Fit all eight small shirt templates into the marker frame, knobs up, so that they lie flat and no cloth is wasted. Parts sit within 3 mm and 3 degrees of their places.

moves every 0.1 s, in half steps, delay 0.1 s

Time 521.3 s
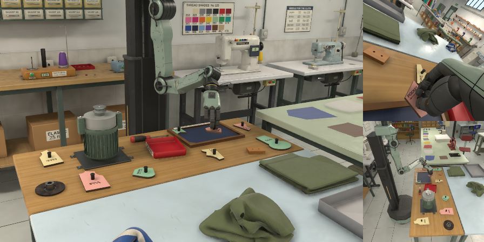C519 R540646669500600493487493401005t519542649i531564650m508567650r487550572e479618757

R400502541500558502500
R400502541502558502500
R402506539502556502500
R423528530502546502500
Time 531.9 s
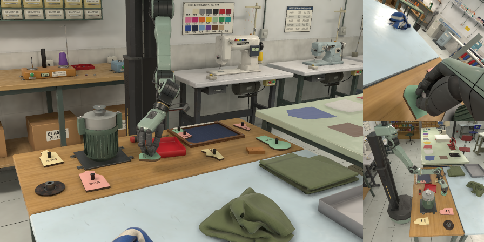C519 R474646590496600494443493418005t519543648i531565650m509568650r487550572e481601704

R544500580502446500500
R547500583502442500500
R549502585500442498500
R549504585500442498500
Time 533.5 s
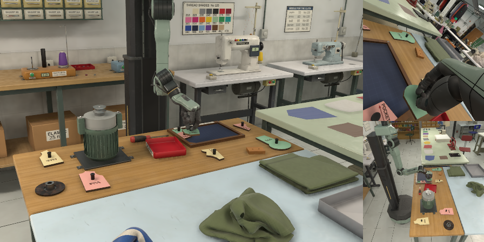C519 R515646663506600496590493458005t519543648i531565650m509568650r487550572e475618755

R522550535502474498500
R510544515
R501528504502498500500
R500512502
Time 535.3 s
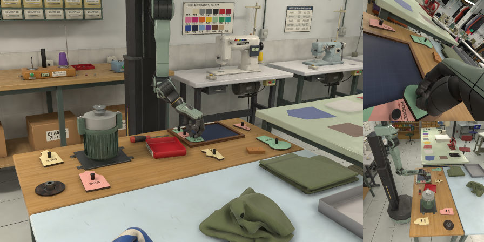C519 R518658669507600498596493472005t519543648i531565650m509568650r487550572e475619758

R496504497
R498504500
hold
hold
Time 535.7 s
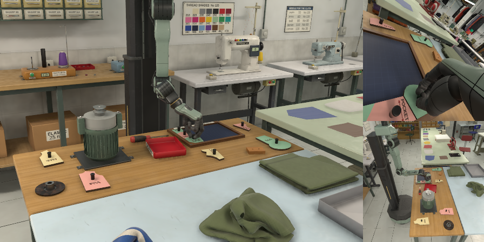C519 R518659669507600498596493473005t519543648i531566651m508568650r487550572e475619758

Rt501504499i500497499m499497499
R500498500t500502500i500499500m500499500
Rt500499500i499500500m500501500
Ri499501500
Rt500499500m500501500
Rt500499500i500501500m500501500
Rt500498500i500503500m500503500
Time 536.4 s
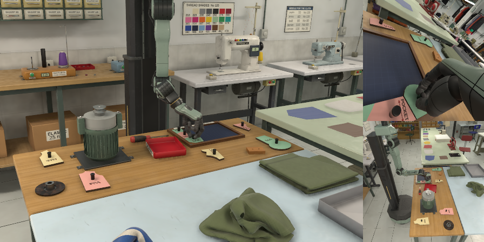C519 R518659669507600498596493473008t519542649i531567651m508569650r487550572e475619758

Rt500494500i500509500m500507500r500500502
Rt500491500i501515500m500509500r500499505
R500498500t500494500i500510499m500506500r500499506
R500484500i500503499r500499505
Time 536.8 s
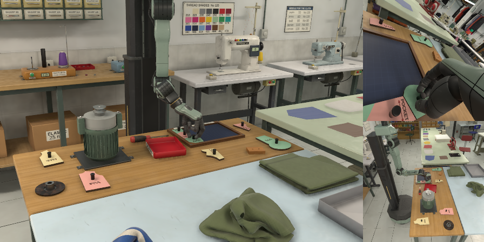C519 R518659669507600498596493473021t519536649i531576651m508576650r487549574e475619758

R500466498500502500500t501500500
R497440494500508500500r500500502
R494420487500516500500
R489416476500532500500
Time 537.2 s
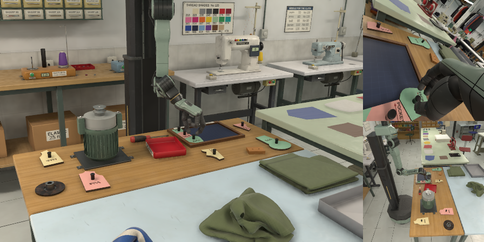C519 R517651668507600497595493470026t519533649i531579650m508578650r487548579e475618756

R486420466502548500500
R483426461502556500500
R483428459500558500500
R483430459498556500500
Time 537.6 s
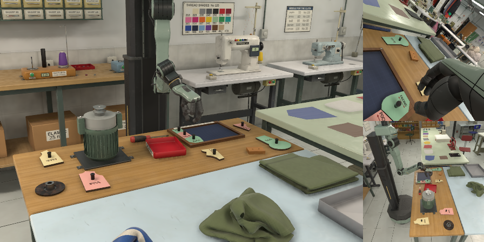C519 R514633661506600496580493441026t520534649i531579650m508578650r487549580e476618753

R485432460498556500500
R483432459500556500500
R483430461500556500500
R485430460500556502500
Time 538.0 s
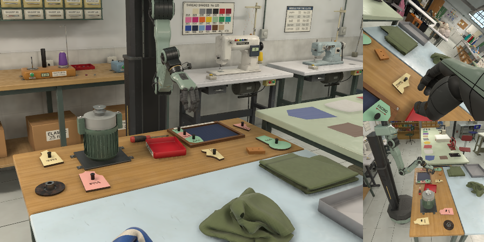C519 R510618652504600494548493413026t520534649i531579650m508578650r487549580e478617745

R485432460500556502500
R485434462500554502500
R485436464500552500500
R488450470502542500500
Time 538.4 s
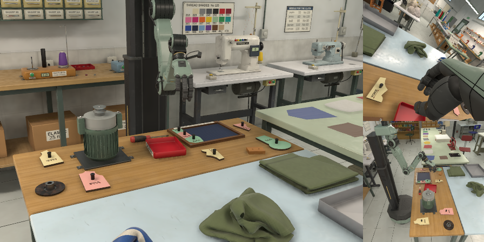C519 R507603644501600493507493401026t520534649i531579650m508578650r487549580e484614731

R493464479502528502500
R496480487500514502500
hold
hold
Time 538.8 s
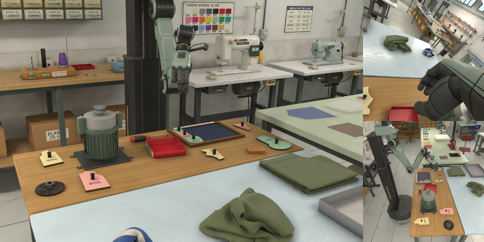C519 R505594639499600493484493402026t520534649i531579650m508578650r487549580e489609720

R502502502500500502500
hold
R500500500 B500500498
B502500493
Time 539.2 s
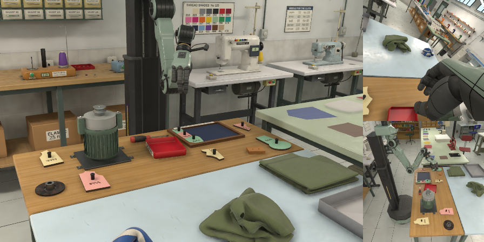C519 R505594639499600493484493402026t520534649i531579650m508578650r487549580e489609721

B504500485
B506500477
B507500469
B509500461
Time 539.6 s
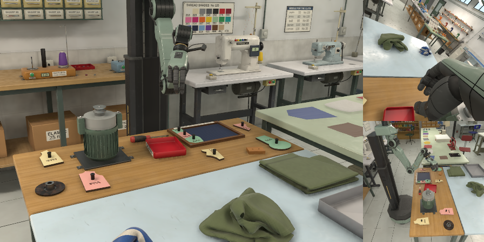C519 R500594636498600493480493402026t520534649i531579650m508578650r487549580e488609718

R498500500 B510500455
B512499449
B513499444
R498500498 B514499440
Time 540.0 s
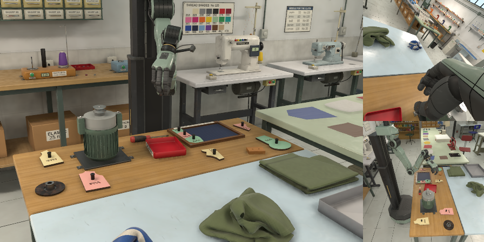C519 R482594629497600493467493406026t520534649i531579650m508578650r487549580e481609712

B515499438
B516499436
B516499435
B515499434
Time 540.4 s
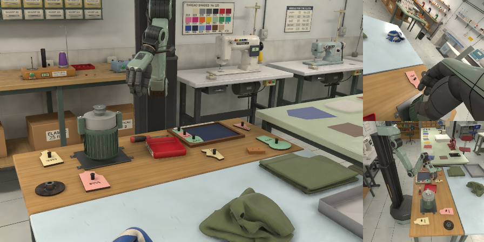C519 R456594622496600494449493414026t520534649i531579650m508578650r487549580e471609704

B515499435
B515499438
B514499442
B513499445
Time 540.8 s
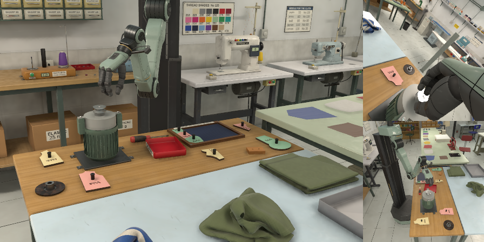C519 R428594621495600495433493426026t520534649i531579650m508578650r487549580e459609698

B512499450
R501500502 B511499456
B509499464
B507500471
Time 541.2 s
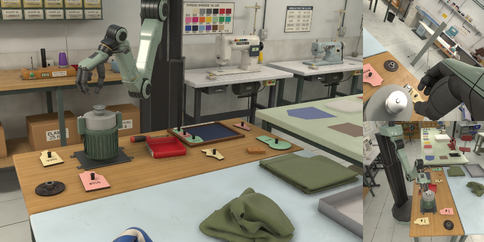C519 R406594623494600496423493437026t520534649i531579650m508578650r487549580e449609695

B505500478
R503498500 B503500485
R504500499
hold
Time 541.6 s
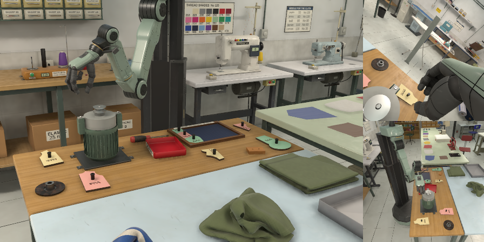C519 R397594626494600496418493443026t520534649i531579650m508578650r487549580e445609694

hold
hold
hold
R489510496500508500500
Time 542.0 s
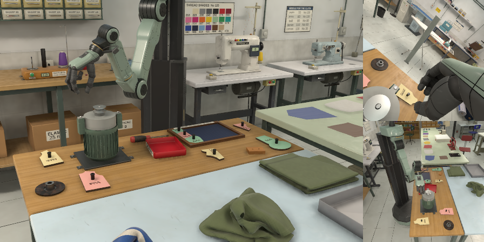C519 R397594626494600496418493443026t520534649i531579650m508578650r487549580e445609694

R478522492500520500500
R467536487500532500500
R458548482500542500500
R453554478500552500500
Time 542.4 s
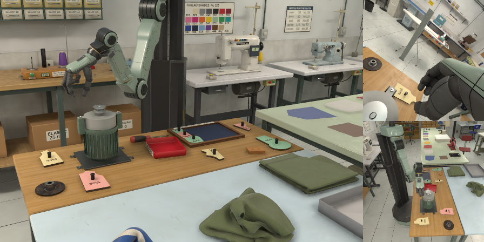C519 R393599624494600497411493455026t520534649i531579650m508578650r487549580e445609694

R451558480498558501500
R453556478500558503500
R458554479501558502500
R461556479500560500500
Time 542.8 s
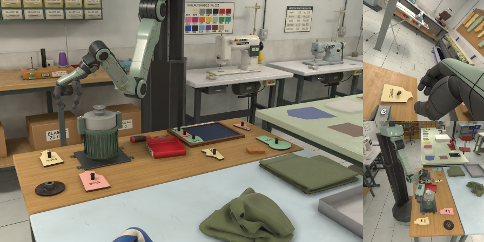C519 R383611620493600500400493494026t520534649i531579650m508578650r487549580e445607689

R462560481498558501500
R468560485500554503500
R472560487500550500500
R475560487500546500500
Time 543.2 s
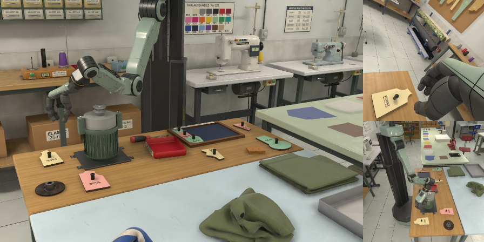C519 R375625616494600503407493537026t520534649i531579650m508578650r487549580e441601680

R479560489498542501500
R483558491498540501500
R487548493500532500500
R491536495500522500500
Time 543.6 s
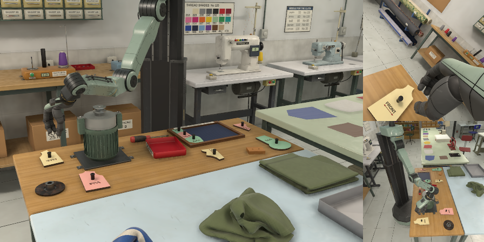C519 R370638613495600505425493566026t520534649i531579650m508578650r487549580e435593671

R495520496498512501500
R497504500
hold
hold
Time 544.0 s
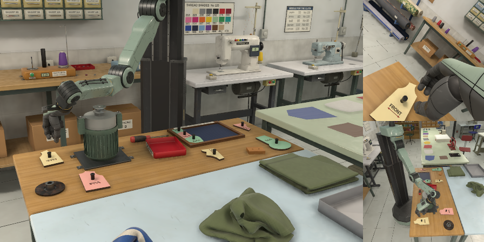C519 R368643612495600505433493574026t520534649i531579650m508578650r487549580e432589667

R492512496
R484526492
R477542490
R476550488
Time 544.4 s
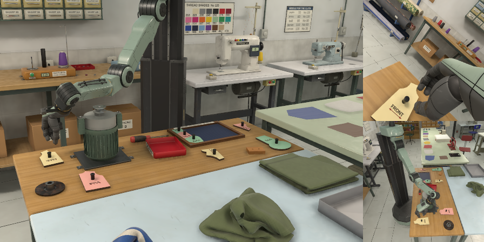C519 R366646612495600505433493574026t520534649i531579650m508578650r487549580e431587666

R484554492
R494550495
R499538498500500500500
R500522500
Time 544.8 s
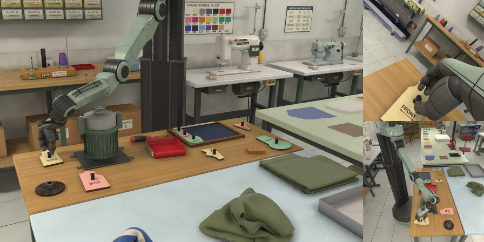C519 R363657610495600506433493574026t520534649i531579650m508578650r487549580e427580661

R500510500
hold
hold
Rt500501500m500498500
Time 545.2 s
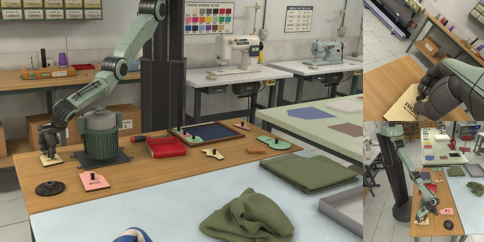C519 R363660610495600506433493574026t520534649i531579650m508578650r487549580e427578660

Rt500504500i500496500m500495500
Rt500505500m500494500
Ri500495500m500494500
Rt500504500i500495500m500494500
Rt500504500i500495500m500494500
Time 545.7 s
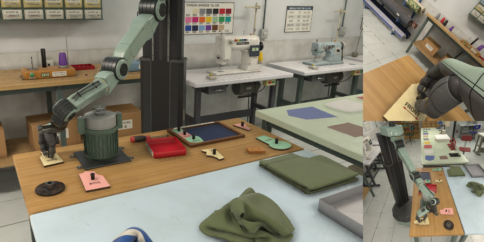C519 R363660610495600506433493574017t520538649i531575650m508572650r487549580e427578660

Rt500504500i500495500m500494500
Rt499504500i500495500m500494500
Rt499500500i500495500m500498499
Rt500501500i499499500m500498499
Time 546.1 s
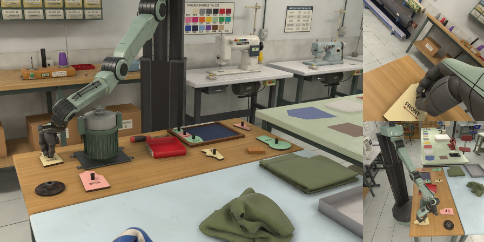C519 R363660610495600506433493574007t520542649i531569650m509566651r487549580e427578660

Rt500506498i499499499m499497498r500500499
Rr500500496
Ri500498499m500497499
Rr500500496
